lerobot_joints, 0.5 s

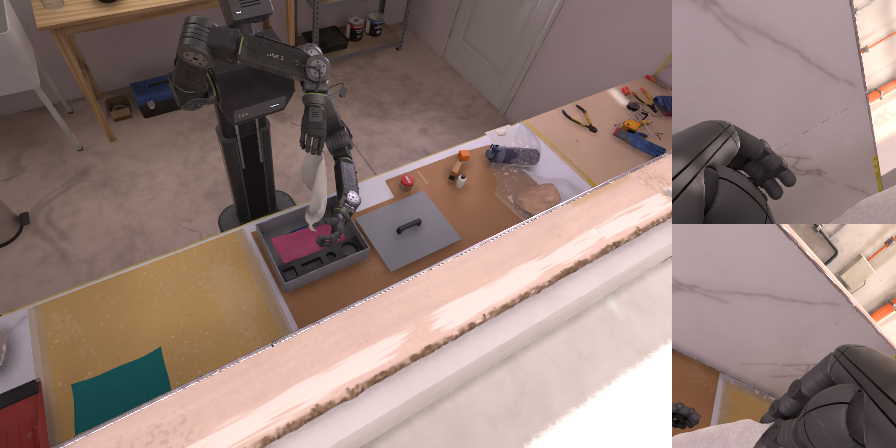R joints 150 -1 -125 85 107 -79 93, 525 2 462, 13 -14 -98, 89 -43 18, 0, tips 13 37 105, 20 43 106, 4 40 106, -11 38 102, -23 40 92. L joints 35 10 -34 67 136 -31 -6, 623 -40 222, -6 -96 28, -100 6 0, 34, tips 13 -16 105, 18 -63 106, 3 -62 106, -10 -63 102, -23 -64 91. Torso joints 797. Base. Camera 1190 -386 1248, -46 33 -83, 50 86 7
{"right_j1.pos": 149.6, "right_j2.pos": -1.2, "right_j3.pos": -125.0, "right_j4.pos": 85.1, "right_j5.pos": 106.9, "right_j6.pos": -79.0, "right_j7.pos": 92.6, "right_grip.pos": 0, "right_thumb_x.pos": 13.0, "right_thumb_y.pos": 36.6, "right_thumb_z.pos": 105.4, "right_index_x.pos": 19.7, "right_index_y.pos": 43.4, "right_index_z.pos": 105.9, "right_middle_x.pos": 3.6, "right_middle_y.pos": 40.3, "right_middle_z.pos": 105.9, "right_ring_x.pos": -10.5, "right_ring_y.pos": 37.9, "right_ring_z.pos": 101.8, "right_little_x.pos": -23.3, "right_little_y.pos": 40.0, "right_little_z.pos": 91.6, "left_j1.pos": 35.2, "left_j2.pos": 10.0, "left_j3.pos": -33.7, "left_j4.pos": 67.5, "left_j5.pos": 135.7, "left_j6.pos": -30.6, "left_j7.pos": -5.5, "left_grip.pos": 42, "left_thumb_x.pos": 12.6, "left_thumb_y.pos": -16.0, "left_thumb_z.pos": 104.6, "left_index_x.pos": 17.9, "left_index_y.pos": -63.1, "left_index_z.pos": 105.8, "left_middle_x.pos": 3.2, "left_middle_y.pos": -62.2, "left_middle_z.pos": 105.7, "left_ring_x.pos": -10.4, "left_ring_y.pos": -62.9, "left_ring_z.pos": 102.1, "left_little_x.pos": -23.1, "left_little_y.pos": -64.2, "left_little_z.pos": 91.4, "t1.pos": 796.5, "forward.pos": 0.0, "left.pos": 0.0, "turn_left.pos": 0.0}

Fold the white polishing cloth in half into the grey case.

{"right_j1.pos": 149.6, "right_j2.pos": -1.2, "right_j3.pos": -125.0, "right_j4.pos": 85.1, "right_j5.pos": 106.9, "right_j6.pos": -79.1, "right_j7.pos": 92.6, "right_grip.pos": 0, "right_thumb_x.pos": 13.9, "right_thumb_y.pos": 50.9, "right_thumb_z.pos": 100.0, "right_index_x.pos": 17.4, "right_index_y.pos": 34.5, "right_index_z.pos": 102.4, "right_middle_x.pos": 3.7, "right_middle_y.pos": 36.1, "right_middle_z.pos": 103.4, "right_ring_x.pos": -10.5, "right_ring_y.pos": 37.8, "right_ring_z.pos": 101.8, "right_little_x.pos": -23.6, "right_little_y.pos": 40.3, "right_little_z.pos": 92.0, "left_j1.pos": 34.8, "left_j2.pos": 10.7, "left_j3.pos": -33.3, "left_j4.pos": 67.9, "left_j5.pos": 135.8, "left_j6.pos": -31.1, "left_j7.pos": -5.4, "left_grip.pos": 42, "left_thumb_x.pos": 12.6, "left_thumb_y.pos": -15.5, "left_thumb_z.pos": 104.3, "left_index_x.pos": 17.9, "left_index_y.pos": -62.2, "left_index_z.pos": 104.9, "left_middle_x.pos": 3.3, "left_middle_y.pos": -62.3, "left_middle_z.pos": 105.6, "left_ring_x.pos": -10.3, "left_ring_y.pos": -63.3, "left_ring_z.pos": 102.0, "left_little_x.pos": -23.1, "left_little_y.pos": -64.5, "left_little_z.pos": 91.3, "t1.pos": 796.5, "forward.pos": 0.0, "left.pos": 0.0, "turn_left.pos": 0.0}
